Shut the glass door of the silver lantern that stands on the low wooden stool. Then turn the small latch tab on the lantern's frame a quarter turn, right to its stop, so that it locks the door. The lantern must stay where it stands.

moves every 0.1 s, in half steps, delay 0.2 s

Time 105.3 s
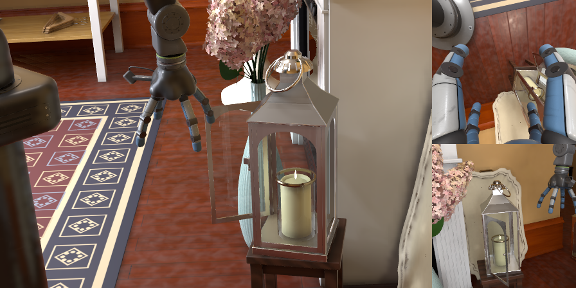C522 R469638611498599514585495553150t500414647i586500647m500586647r414500647e441493577

hold
R496504515500500497500
R488510538503498493500
R478518572505496486500
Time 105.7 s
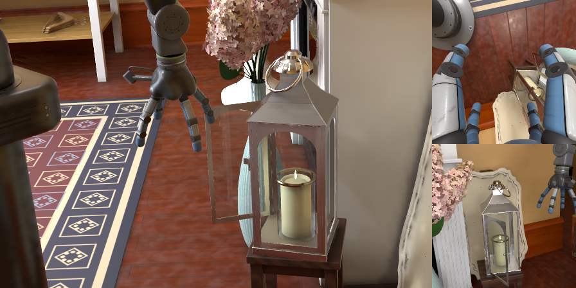C522 R469638611498599514585495553150t500414647i586500647m500586647r414500647e441493577

R468524602508494480500
R463530623508494477500
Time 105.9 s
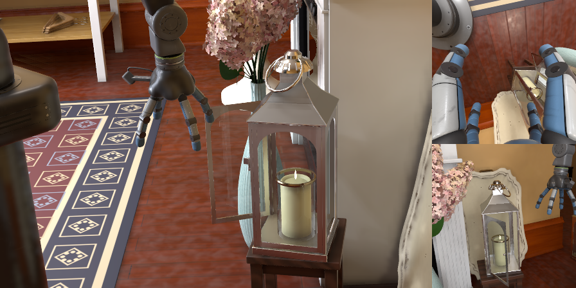C522 R468639615500599515585493553150t500414647i586500647m500586647r414500647e441494578

R460532632510494476500
R460534632508496477500
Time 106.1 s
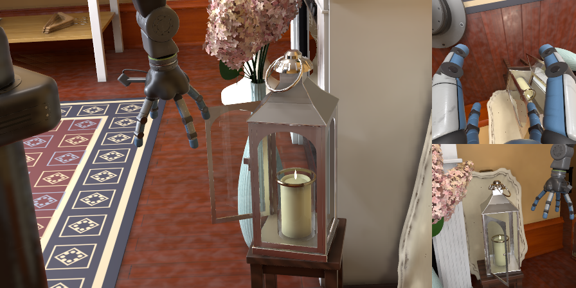C522 R466641624505598517583487554150t500414647i586500647m500586647r414500647e438496583

R459534635510496476500
R462534636508494474500
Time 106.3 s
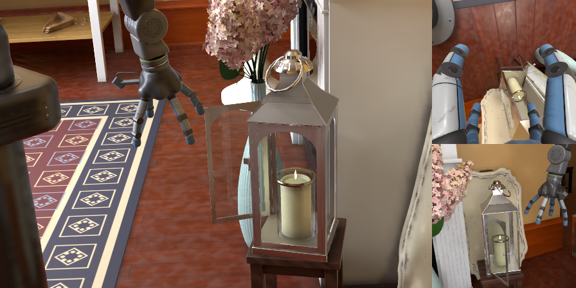C522 R463644635511597519581480555150t500414647i586500647m500586647r414500647e432499590

R467536635508494474500
R474538635508494474500
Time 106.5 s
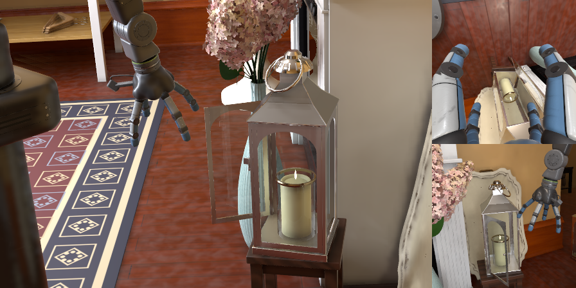C522 R460647646517596522579473555150t500414647i586500647m500586647r414500647e424504598

R482540636510494473500
R494542635512494472500
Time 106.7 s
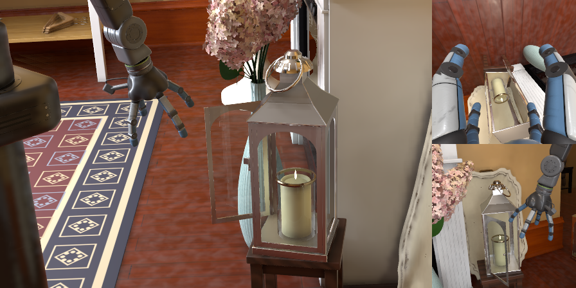C522 R457650657524594524576466556150t500414647i586500647m500586647r414500647e414510605

R507546633511494470500
R525548623511492470500
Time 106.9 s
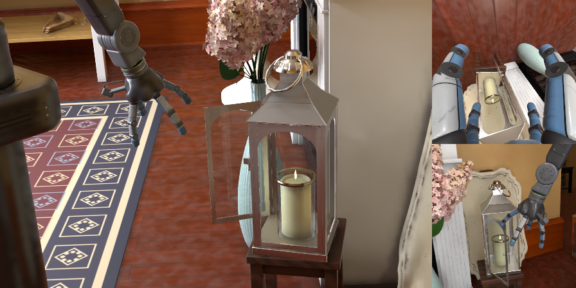C522 R456653669531591527572459556150t500414647i586500647m500586647r414500647e404519610

R542550610511492470500
R552544586510492473500
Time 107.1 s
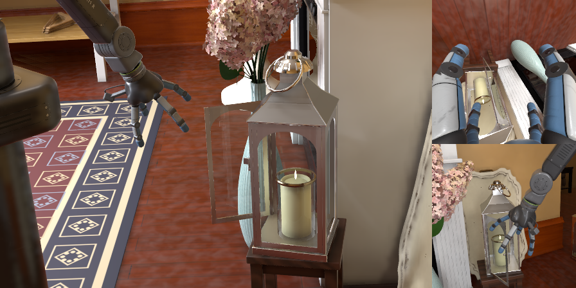C522 R457658683539587531566450556150t500414647i586500647m500586647r414500647e392538614

R556538561509494479500
R546528536508496484500
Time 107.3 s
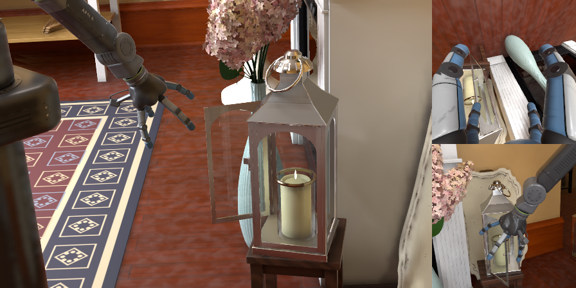C522 R460661690544583533562445556150t500414647i586500647m500586647r414500647e391545614

R537520517505498489500
R524512505
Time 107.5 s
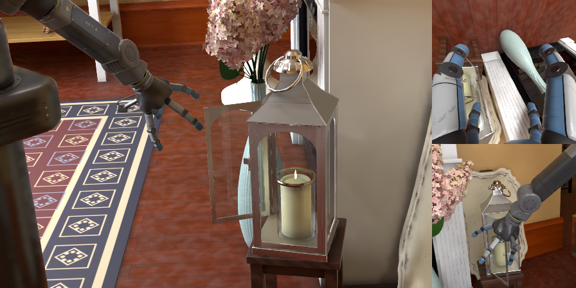C522 R464664695548580536557440556150t500414647i586500647m500586647r414500647e392556613

hold
R507502500502500499500
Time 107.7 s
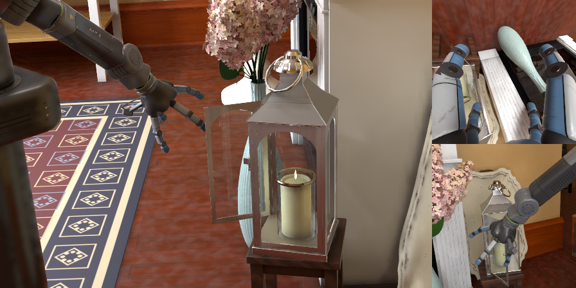C522 R467665696550578537555438556150t500414647i586500647m500586647r414500647e393562612

hold
hold
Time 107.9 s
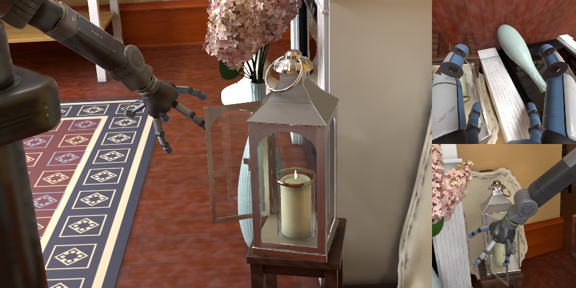C522 R468666696551578538555437556150t500414647i586500647m500586647r414500647e394563612

hold
hold
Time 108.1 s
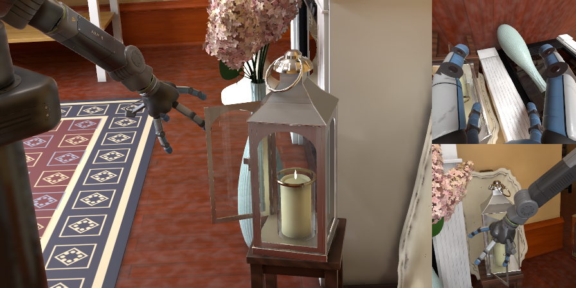C522 R469666696551577538555437555150t500414647i586500647m500586647r414500647e394563612

R498504477495494496500
R495508452488488494500
R494516420480480490500
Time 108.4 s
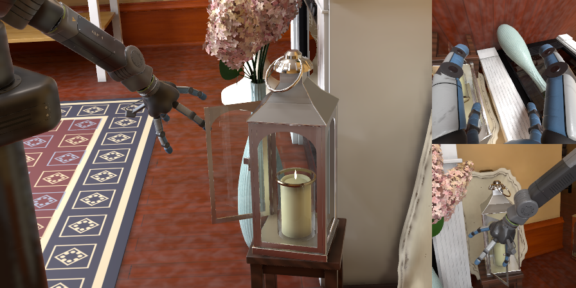C522 R469666696551577538554437555150t500414647i586500647m500586647r414500647e394563612

R499520402475476486500
R506522392472472485500
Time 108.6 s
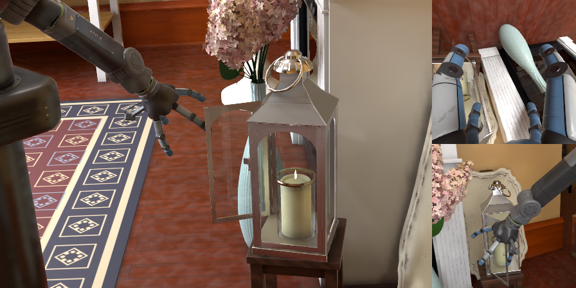C522 R468666692551578537551438560150t500414647i586500647m500586647r414500647e393561612

R516522392472472485500
R528520396471474487500
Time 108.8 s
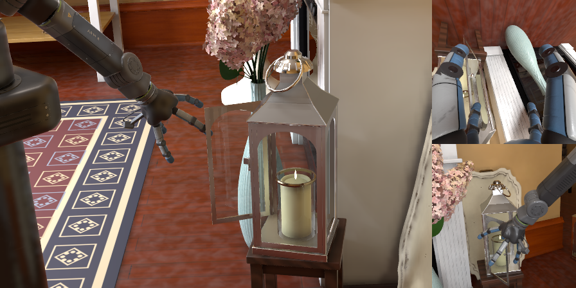C522 R468668684552578536544440567150t500414647i586500647m500586647r414500647e391557613

R536520400471476487500
R547518407473478487500
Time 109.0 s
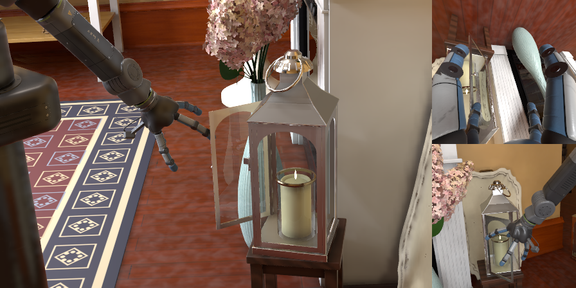C522 R470670674552578534535444575150t500414647i586500647m500586647r414500647e392552614

R551516417476480488500
R555514429479482488500
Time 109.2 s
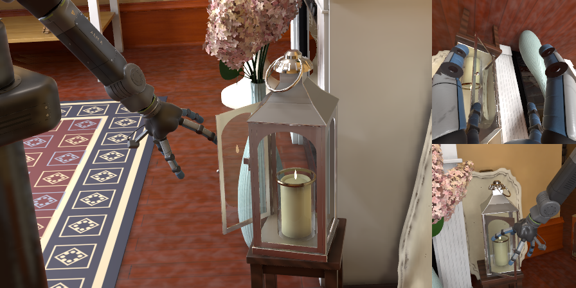C522 R473672666553579531527450582150t500414647i586500647m500586647r414500647e393550614

R551512441480484490500
R546508454484488492500
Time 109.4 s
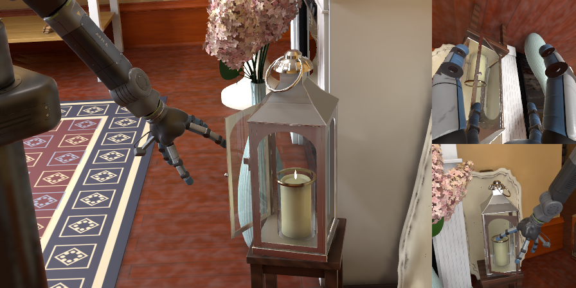C522 R478673658554579528519456588150t500414647i586500647m500586647r414500647e397550614

R539506465488490494500
R531504475492492496500
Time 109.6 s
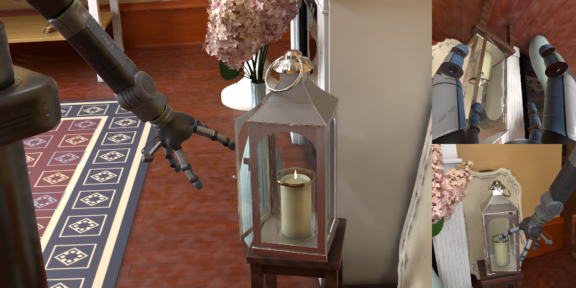C522 R482674654555579527515459590150t500414647i586500647m500586647r414500647e398550614

R523504481493494497500
R516502488
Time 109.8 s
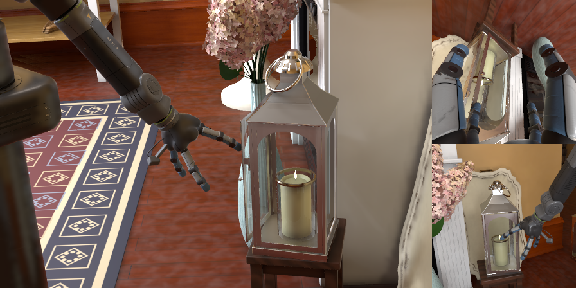C522 R485674651556579526512462592150t500414647i586500647m500586647r414500647e400551614

R511500492497498500500
R508500494
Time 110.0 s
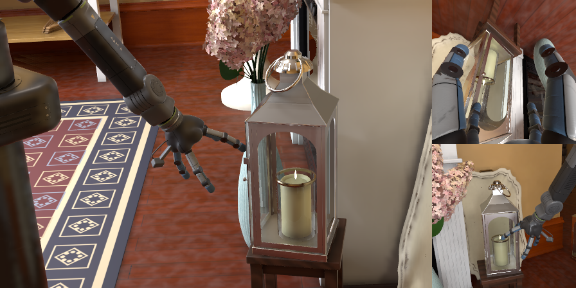C522 R487675650556579525510463593150t500414647i586500647m500586647r414500647e402551613

R506500498499498498500
R506502498
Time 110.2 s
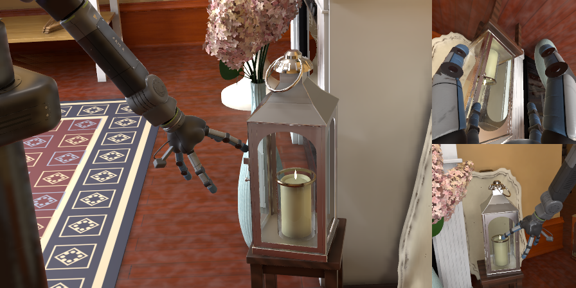C522 R488675649556579525509464593150t500414647i586500647m500586647r414500647e403551613

hold
R503500498
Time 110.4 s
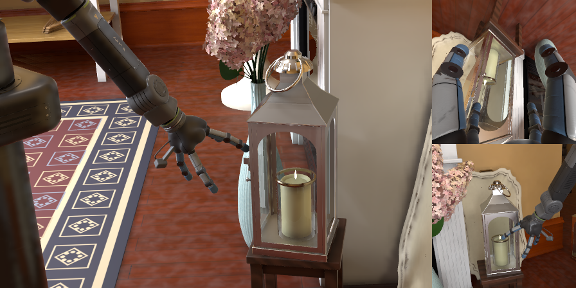C522 R488675649556579525509464593150t500414647i586500647m500586647r414500647e404551613

R503500498
R505500496
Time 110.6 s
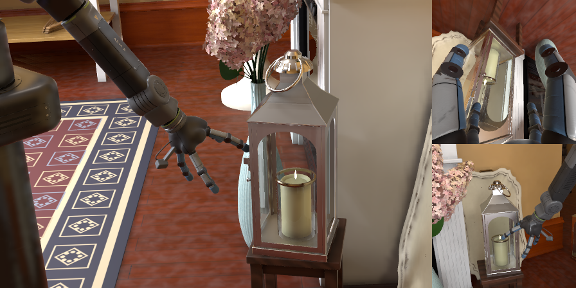C522 R489675649556579525508464593150t500414647i586500647m500586647r414500647e404551613

R503500498497498500500
R503500498
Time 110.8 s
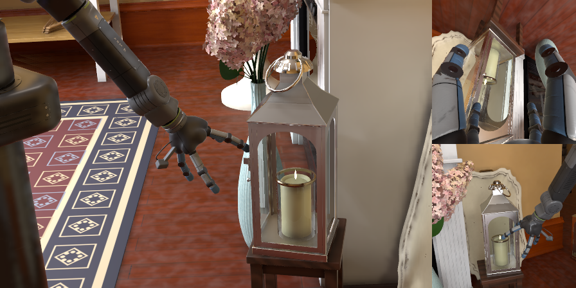C522 R489675648556579525508464593150t500414647i586500647m500586647r414500647e404551613

hold
R502500499500500500500
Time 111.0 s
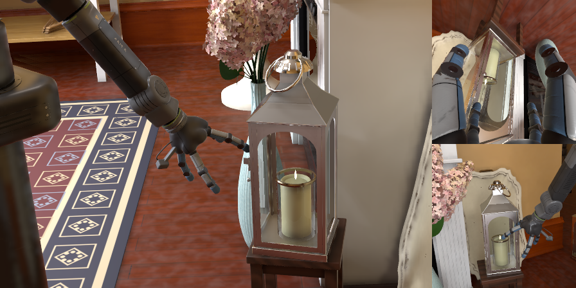C522 R489675648556579525508465593150t500414647i586500647m500586647r415500647e404551613

Rr498500499
Rr497500499
R499500498
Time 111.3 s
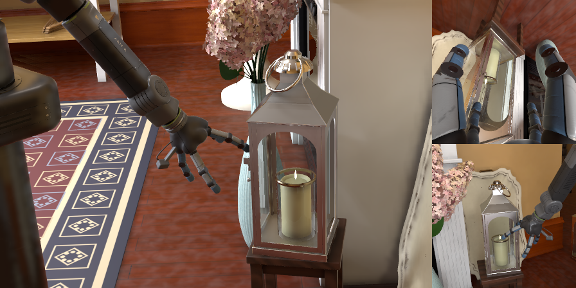C522 R489675648556579525508465593150t500414647i586500647m500586647r416500647e404551613

R488498494r496500499
R478498486501502502500
R474504474
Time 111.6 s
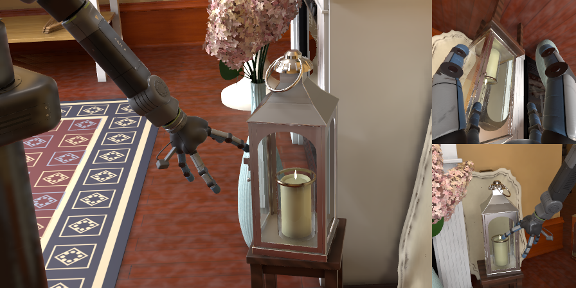C522 R489675648556579525508465594150t500414647i586500647m500586647r415500647e404551613

R479510468r500499500
R488522467500500500500r501500500
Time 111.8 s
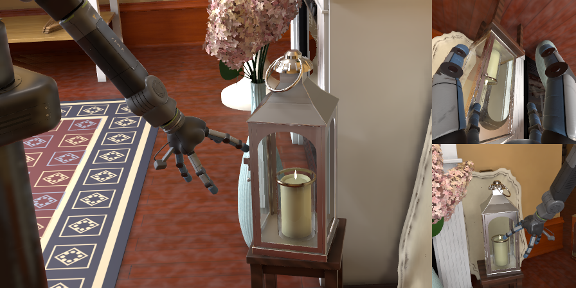C522 R487675647556579525508465593150t500414647i586500647m500586647r413500646e403550613

R495528476
R500528493r501500500
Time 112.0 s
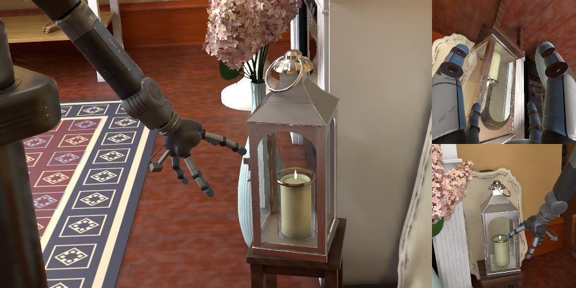C522 R485676644556579525509465593150t500414647i586500647m500586647r413500646e402550614

R503520508
R507510520
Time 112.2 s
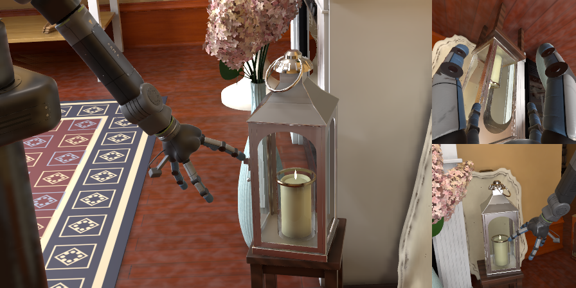C522 R485678642556579525508465593150t500414647i586500647m500586647r414500647e401551613

R509504526
R511502529
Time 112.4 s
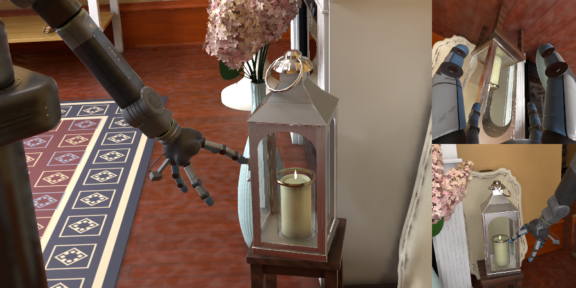C522 R485680643556579525508465593150t500414647i586500647m500586647r414500647e402554613

R510506527
R510510527
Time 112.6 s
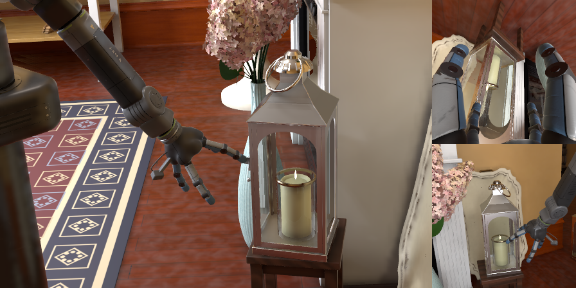C522 R486680645556579525508465593150t500414647i586500647m500586647r414500647e402555613

R508514524
R506520518
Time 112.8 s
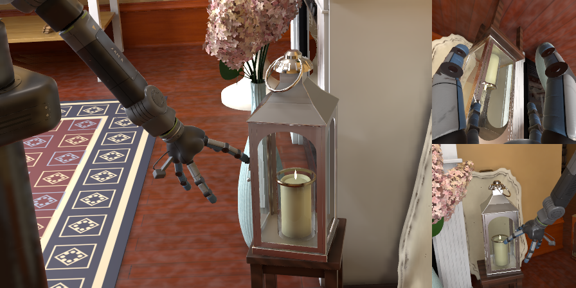C522 R487681647556579525508465593150t500414647i586500647m500586647r414500647e403556613

R501524512
R499518506
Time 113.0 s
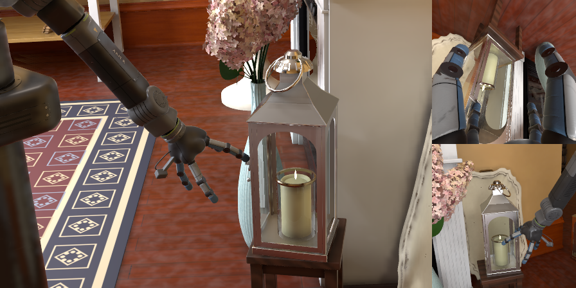C522 R488682649556579524508465593150t500414647i586500647m500586647r414500647e403558612

hold
hold
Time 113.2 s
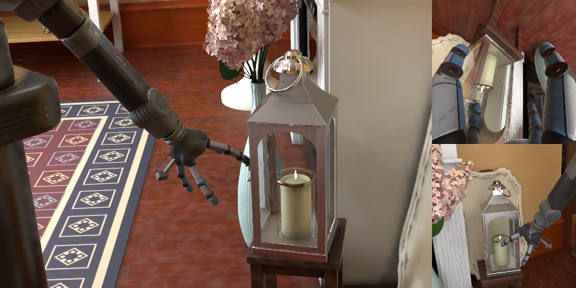C522 R488684650556579525508465593150t500414647i586500647m500586647r414500646e403560612

R500502500
Rr502500501
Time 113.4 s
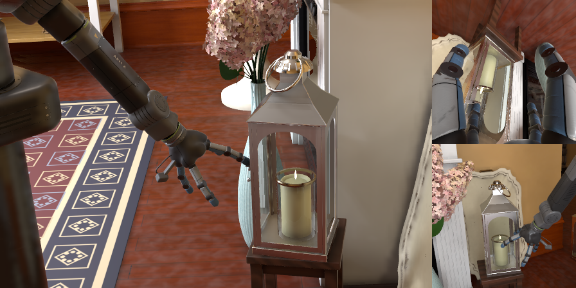C522 R488684650556579525508465593150t500414647i586500647m500586647r413500646e403561612

R500500500
R493490500
R482478503r503500501
R459460505
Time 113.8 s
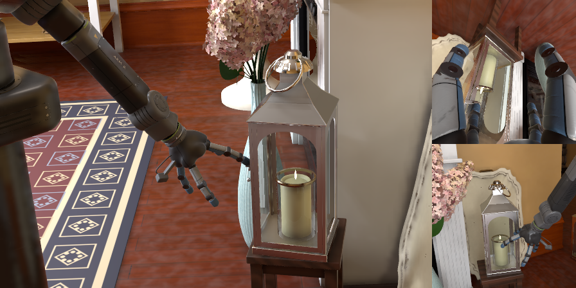C522 R488684650556579525508465593150t500414647i586500647m500586647r413500646e403562612

R440446506r501500500
R420434509r499500500
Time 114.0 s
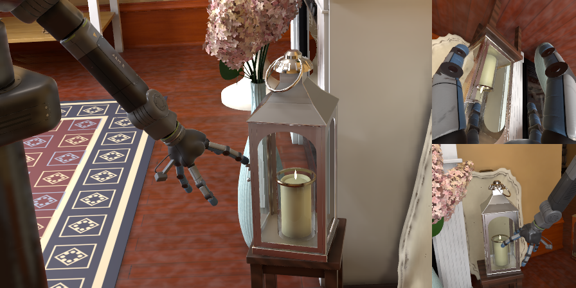C522 R487683650556579525508465593150t500414647i586500647m500586647r414500647e402560612

R411428510
R414434510
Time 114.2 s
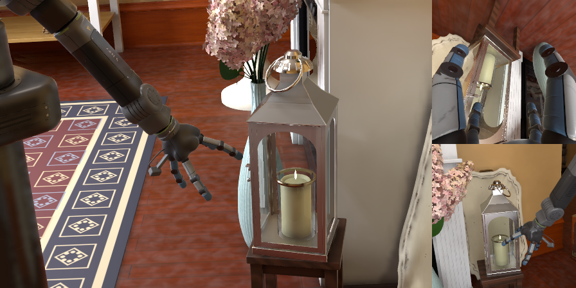C522 R482679651556579525508465593150t500414647i586500647m500586647r415500647e398556613

R427444508
R452466505
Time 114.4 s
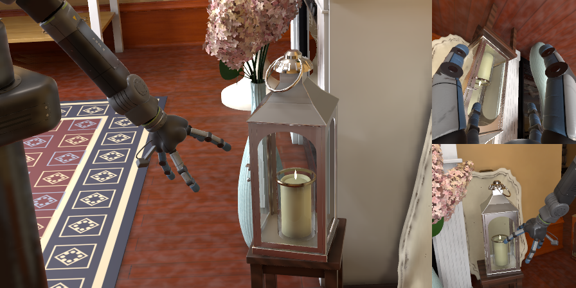C522 R475673652556579525508465593150t500414647i586500647m500586647r414500647e391549614

hold
R493496500
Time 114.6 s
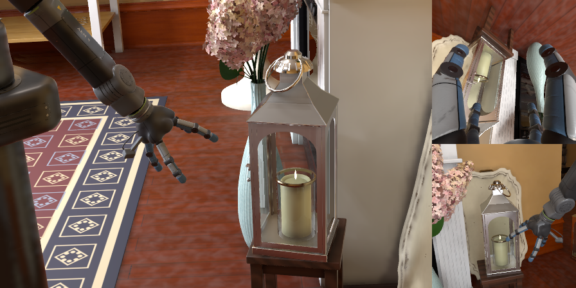C522 R468668652556579525508465593150t500414647i586500647m500586647r414500647e384545614

hold
hold
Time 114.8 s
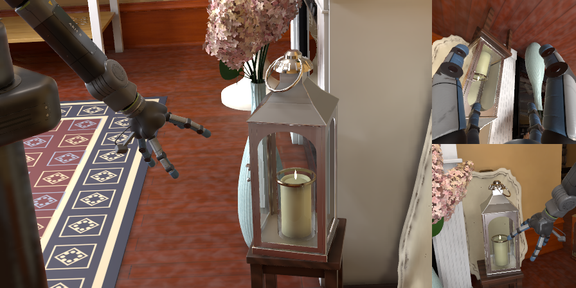C522 R465666653556579525508465593150t500414647i586500647m500586647r414500647e381543613

hold
hold
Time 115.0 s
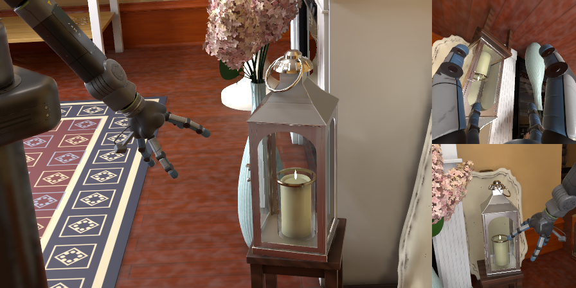C522 R465666653556579525508465593150t500414647i586500647m500586647r414500647e381543613

hold
hold
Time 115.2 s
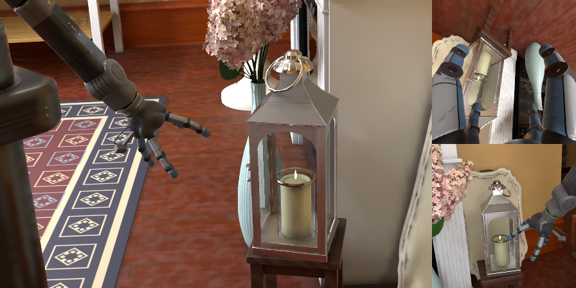C522 R465666653556579525508465593150t500414647i586500647m500586647r414500647e381543613

hold
hold
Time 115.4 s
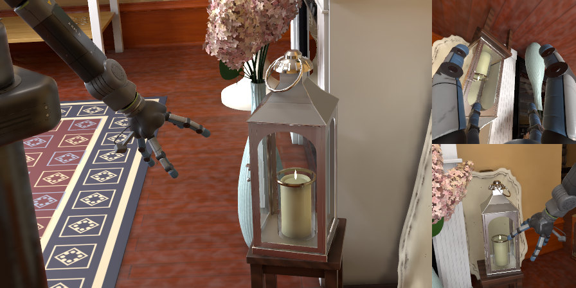C522 R465666653556579525508465593150t500414647i586500647m500586647r414500647e381543613

hold
hold
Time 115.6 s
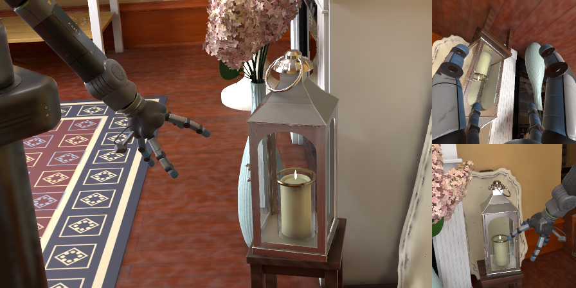C522 R465666653556579525508465593150t500414647i586500647m500586647r414500647e381543613

done
